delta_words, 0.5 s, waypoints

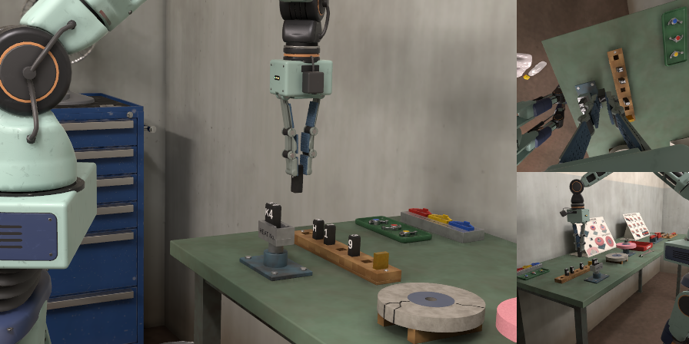R 79 262 1469, 1 100 0, 88 -1 47, 15. Base. Camera 1287, 1 19 98, 100 -3 0

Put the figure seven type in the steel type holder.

R left 28 down 5 near 83 tipleft 1 close 15
